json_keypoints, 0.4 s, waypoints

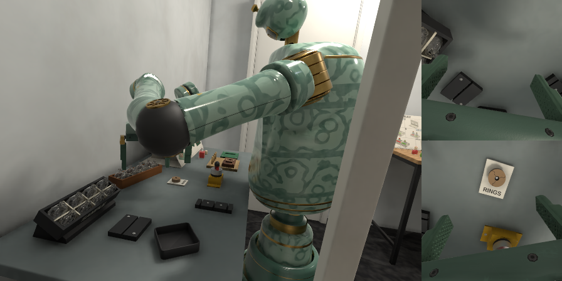R 388 12 113, 1 -1 -100, 48 -87 1, 110. L 447 186 122, 0 0 -100, -85 -53 0, 110. Base. Camera 158 784 343, 17 -96 -21, -98 -19 8
{"right": {"points": [387.6, 12.7, 233.0, 356.8, 68.8, 112.5, 419.8, -44.7, 113.5]}, "left": {"points": [447.4, 186.3, 242.0, 392.6, 151.7, 122.0, 502.1, 221.0, 122.1]}, "base": [0.0, 0.0, 0.000]}

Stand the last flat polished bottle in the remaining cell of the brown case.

{"right": {"points": [387.9, 12.4, 233.0, 357.1, 68.4, 112.5, 420.1, -45.1, 113.5]}, "left": {"points": [440.2, 193.2, 232.6, 383.5, 159.3, 113.2, 494.7, 226.5, 112.0]}, "base": [0.1, 0.1, 0.001]}
